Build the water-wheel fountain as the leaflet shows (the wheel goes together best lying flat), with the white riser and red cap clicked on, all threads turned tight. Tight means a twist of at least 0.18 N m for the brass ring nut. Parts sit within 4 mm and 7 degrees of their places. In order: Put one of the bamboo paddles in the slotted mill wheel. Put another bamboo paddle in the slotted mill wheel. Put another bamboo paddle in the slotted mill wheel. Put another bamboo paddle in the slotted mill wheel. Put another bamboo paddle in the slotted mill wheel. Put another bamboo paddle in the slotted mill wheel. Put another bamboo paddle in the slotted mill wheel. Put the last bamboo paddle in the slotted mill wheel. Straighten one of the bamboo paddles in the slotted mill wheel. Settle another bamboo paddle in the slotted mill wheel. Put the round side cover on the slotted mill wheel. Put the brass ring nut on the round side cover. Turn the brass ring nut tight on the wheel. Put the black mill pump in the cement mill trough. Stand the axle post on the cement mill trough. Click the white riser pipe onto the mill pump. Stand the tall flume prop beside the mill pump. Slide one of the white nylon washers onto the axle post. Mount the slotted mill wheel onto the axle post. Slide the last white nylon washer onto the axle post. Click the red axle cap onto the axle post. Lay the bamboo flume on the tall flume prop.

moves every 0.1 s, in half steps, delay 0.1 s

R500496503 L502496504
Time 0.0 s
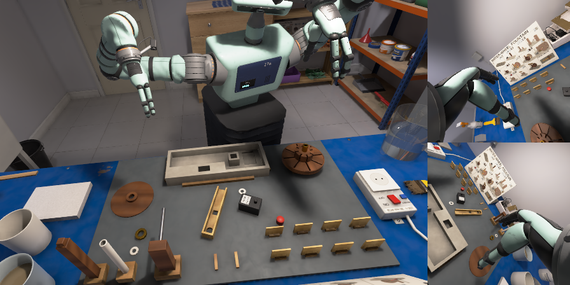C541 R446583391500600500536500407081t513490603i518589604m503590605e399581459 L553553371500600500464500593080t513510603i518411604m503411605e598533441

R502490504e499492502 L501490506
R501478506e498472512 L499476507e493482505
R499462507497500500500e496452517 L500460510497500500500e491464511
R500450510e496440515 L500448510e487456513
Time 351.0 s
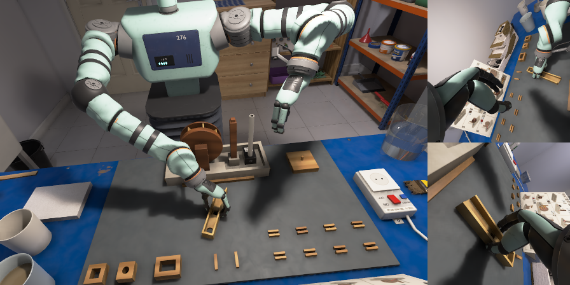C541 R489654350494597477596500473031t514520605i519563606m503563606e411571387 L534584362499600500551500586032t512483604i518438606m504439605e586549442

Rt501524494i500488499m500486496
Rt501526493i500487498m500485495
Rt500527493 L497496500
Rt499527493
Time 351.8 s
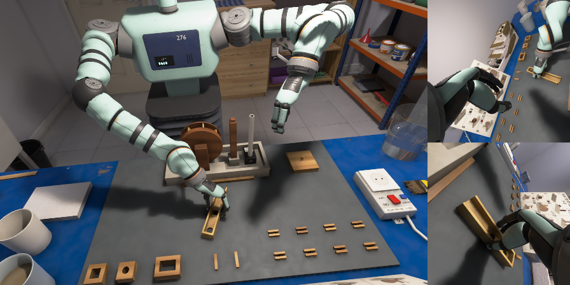C541 R489654350493597477596500473028t513521607i520562607m502562606e411571387 L534584362499600500551500586032t512483604i518438606m504439605e586549442

R502464504500496500500
R523446513500480500500
R546436523500460500500
R568430530499444502500e523506506
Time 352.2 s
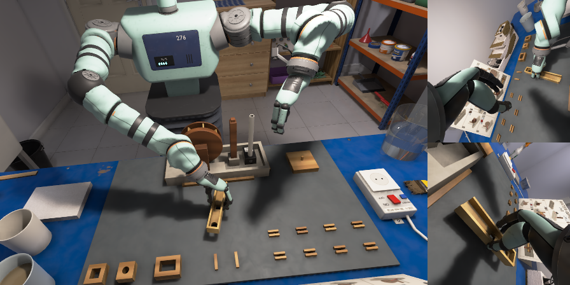C541 R491648351495597477598500479028t512520607i520561607m502561606e412565386 L533584361500600500551500586032t512483604i518438606m504439605e586549442

R580424538500432500500
R574420545501424498500
R569418554501420498500
R553416567501422498500
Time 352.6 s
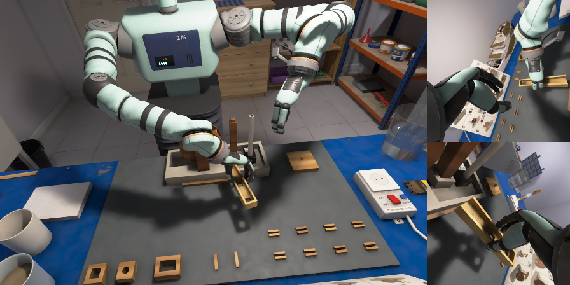C541 R510629360508597477594501535028t512520607i520561607m502561606e419568388 L534584361500600500551500586032t512483604i518438606m504439605e586549442

R538412580500422497500
R512412585498422499500e538466511
R490416590499420502500e526460506
R469420591500420503500e513466503
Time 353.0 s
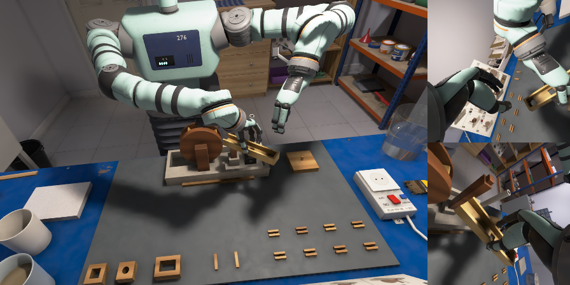C541 R517613375519597484563500577028t512520607i520561607m502561606e430565392 L534584362499600500551500586032t512483604i518438606m504439605e586549442

R453426588502424501500e500470497
R450436583502430501500e497470497
R453452573500438503500
R469480547500460503500
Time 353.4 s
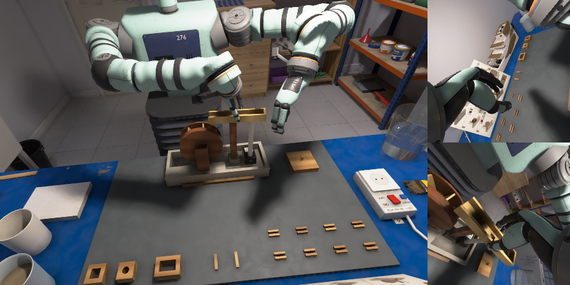C541 R508596396526597499505500600028t512520607i520561607m502561606e429557391 L533584362499600500551500586032t512483604i518438606m504439605e586549442

R488508518500484503500
R493516505
R496510502
R496504502
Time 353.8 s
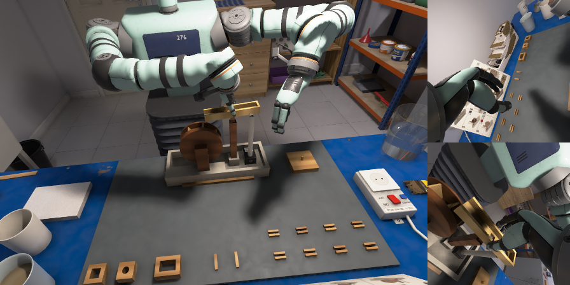C541 R506597400525597502492500600028t512520607i520561607m502561606e429557391 L534584362499600500551500586032t512483604i518438606m504439605e586549442

hold
R497500503
hold
hold
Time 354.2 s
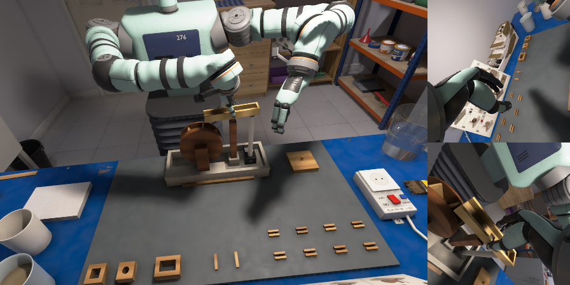C541 R506598400524597502492500600028t512520607i520561607m502561606e429558391 L534584362500600500551500586032t512483604i518438606m504439605e586549442

hold
R496500502498506506500
R497506503496510507500
R497510503496508505500
R497510503
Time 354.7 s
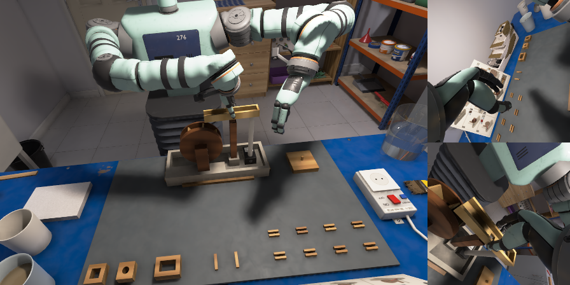C541 R506599400521598500496501600028t512520607i520561607m502561606e430558391 L534584362499600500551500586032t512483604i518438606m504439605e586549442

R497510503
R497508503
R496504502
hold
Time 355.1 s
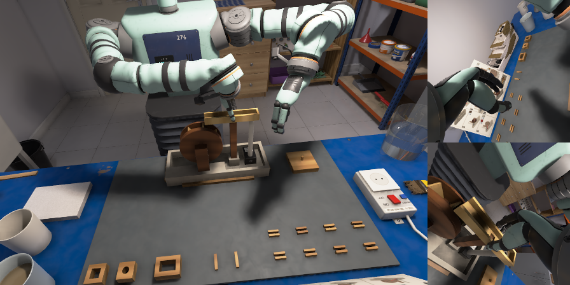C541 R506602400520598499497502600028t512520607i520561607m502561606e429559391 L534584362499600500551500586032t512483604i518438606m504439605e586549442

hold
hold
R499502502
R499506502
R497504503
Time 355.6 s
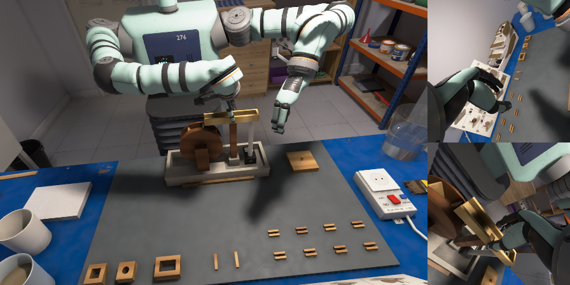C541 R506602400520598499497502600028t512520607i520561607m502561606e429560391 L534584362499600500551500586032t512483604i518438606m504439605e586549442

hold
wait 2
Rt500514497i500494499m500492498
R499498502t501500500i500499500m500499500
Rt500499500i500501500m500501500
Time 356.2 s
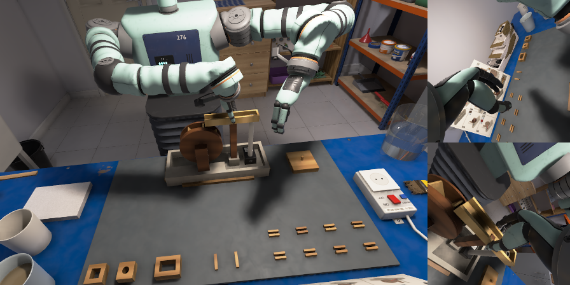C541 R506603400520598499497502600029t511519607i520561607m502562606e429560391 L534584362499600500551500586032t512483604i518438606m504439605e586549442

R496496502t500499500i500502500m500502500
R496494502t500499500i500503500m500503500
R497492503t500498500i500503500m500503500
R497478503t501493498i499505499m501506499
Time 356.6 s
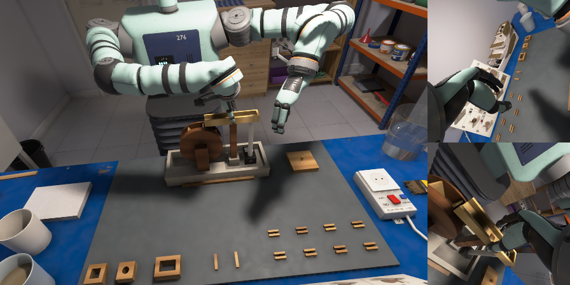C541 R506603400520598499497502600034t512517607i520563607m502564607e429560391 L534584362499600500551500586032t512483604i518438606m504439605e586549442

R495458503t501491498i498508499m501510499
R484436510t501490498i498510499m501512499
R468426517i499505499m501507499e470452489
R437438529t500497499i499500499m501502499
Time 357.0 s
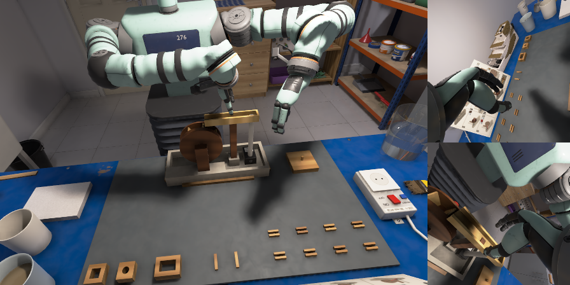C541 R505594401520598498497502600051t513509605i519572606m503574606e428555390 L534584362499600500551500586032t512483604i518438606m504439605e586549442

R417456538m501498500
R428472534t500501500m500496500
R451482525m500496500
R476490514
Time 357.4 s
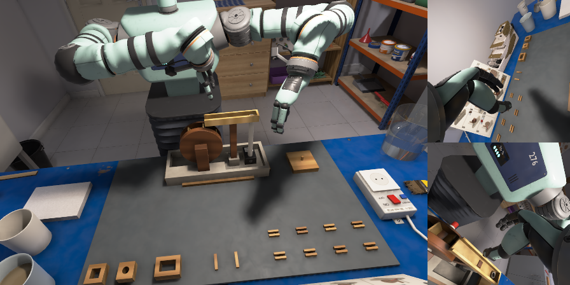C541 R489584408521598498498503600053t513507604i518572605m503574605e413549386 L533584362500600500551500586032t512483604i518438606m504439605e586549442

hold
hold
hold
hold
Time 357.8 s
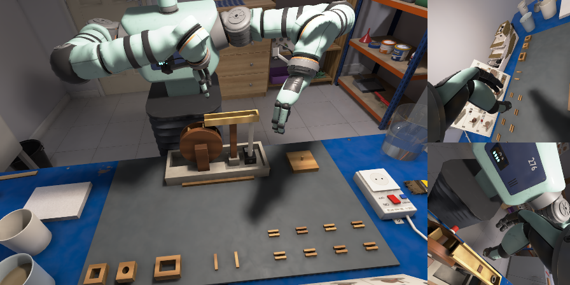C541 R488583409520598498497502600052t513507605i518572605m503572605e411548386 L534584362499600500551500586032t512483604i518438606m504439605e586549442

hold
hold
hold
hold
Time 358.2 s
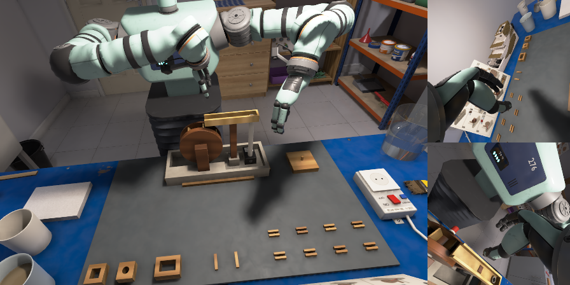C541 R487583409520598499497502600052t513507605i518572605m503572605e411548386 L533584362500600500551500586032t512483604i518438606m504439605e586549442

hold
hold
hold
hold
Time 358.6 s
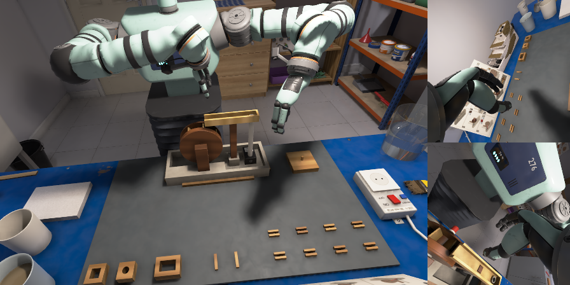C541 R488583409520598499497502600052t513507605i518572605m503572605e411548386 L534584362499600500551500586032t512483604i518438606m504439605e586549442

hold
